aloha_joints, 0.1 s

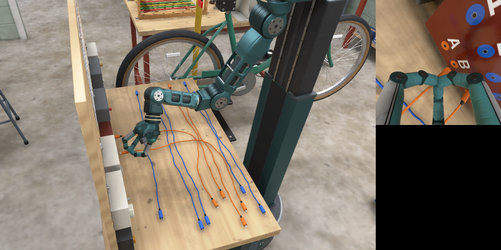R joints 3 23 88 33 -92 56, 627 25 59, 64 -6 -77, 31 -89 32, 1, tips 0 -9 137, 5 3 135, -9 5 137. Torso joints 727. Base. Camera 796 858 938, -33 -67 -66, -91 41 5
[0.061, 0.397, 1.532, 0.581, -1.608, 0.972, 0.00, 0.000, -0.009, 0.137, 0.005, 0.003, 0.135, -0.009, 0.005, 0.137, 0.727, 0.000, 0.000, 0.000]

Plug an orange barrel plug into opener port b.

[0.062, 0.404, 1.522, 0.585, -1.607, 0.969, 0.00, 0.000, 0.000, 0.131, -0.002, -0.001, 0.129, 0.001, -0.001, 0.129, 0.727, 0.000, 0.000, 0.000]
